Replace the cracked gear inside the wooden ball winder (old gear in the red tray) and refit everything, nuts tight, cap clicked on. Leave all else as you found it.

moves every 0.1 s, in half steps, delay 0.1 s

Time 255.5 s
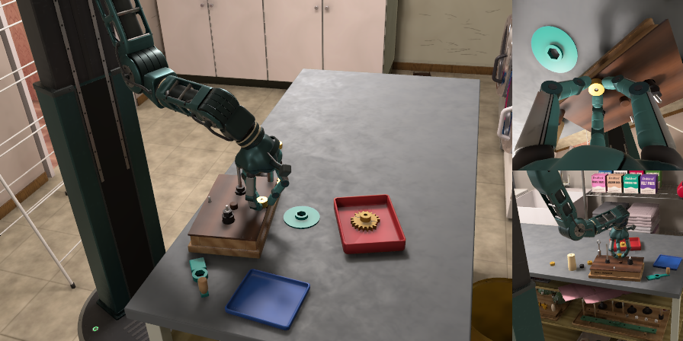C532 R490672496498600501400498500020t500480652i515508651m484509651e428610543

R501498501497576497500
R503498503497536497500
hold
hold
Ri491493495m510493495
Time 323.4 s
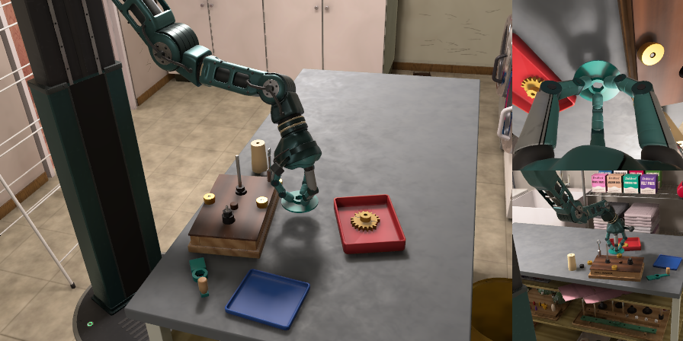C532 R511670499501600500454500589024t500480651i517510651m482510651e447598546

R454398516501538501500
R438410521501538501500
R421426527501538501500
R412442531500538503500
R409458532500536503500
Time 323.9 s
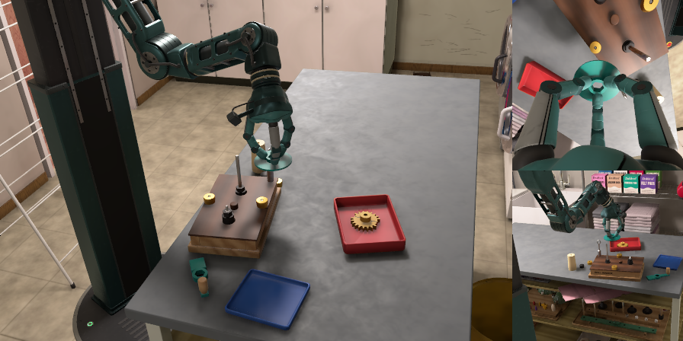C532 R495646505501600500487500599024t500480651i517510651m482510651e437605552

R417474529501530501500
R435496521501524501500
R456512514500520503500
R477516506500512503500
R493512502
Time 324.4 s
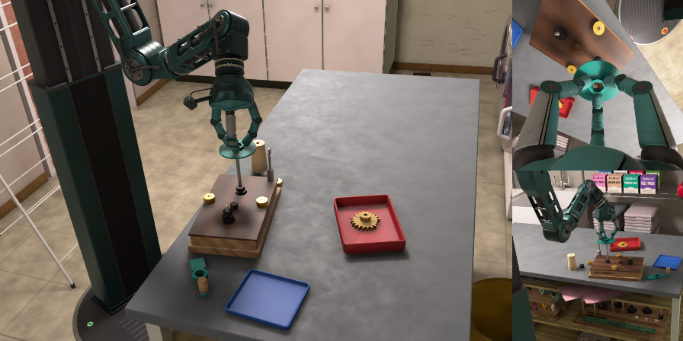C532 R478643511501600500510500600024t500480651i517510651m482510651e426611557

hold
hold
hold
R501504499500490500500
R501512499500482497500
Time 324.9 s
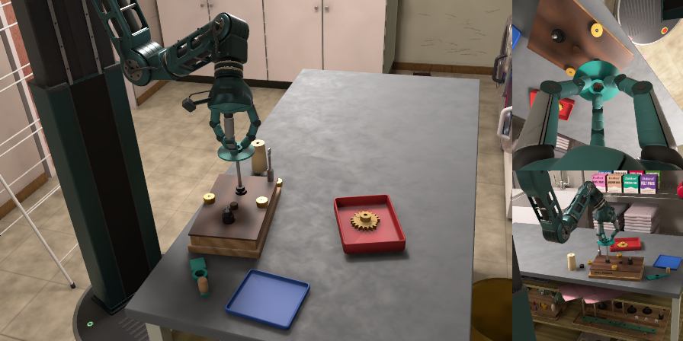C532 R478644511500600500510500600024t500480651i517510651m482510651e426611558

R501526499500486497500
R500538500
R500554500
R500566500
R500564500
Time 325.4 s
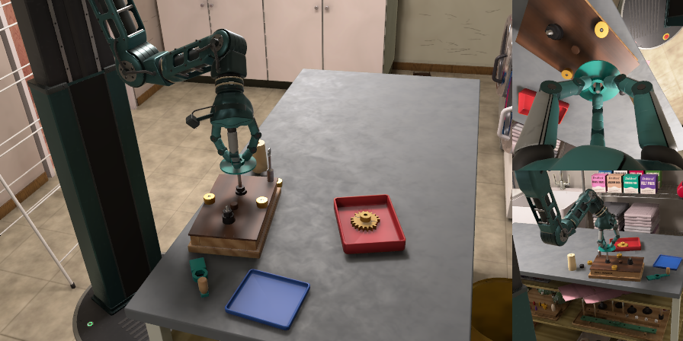C532 R478655511501600500502500600024t500480651i517510651m482510651e422612559

R499556501
R499544501
R500534500
R500524500
R500514500
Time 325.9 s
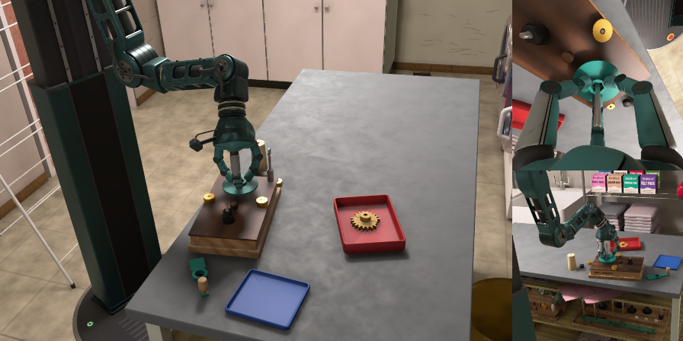C532 R478667511501600500502500600024t500480651i517510651m482510651e420613560

R500506500
hold
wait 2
R500504500
R500508500m510493495
R500508500m510493495
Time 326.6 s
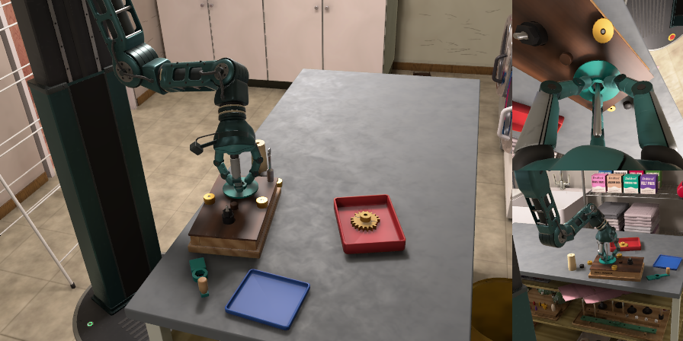C532 R478669511501600500502500600024t500480651i517510651m482510651e420613560

R500504500m510493495
R500502500m510493495
Rm510493495
Rm510493495
Rm510493495
Rt500505498i493496497m507494496
R500500500t500502499i498499499m503498499
R500498500t500499500i501500500m499500500
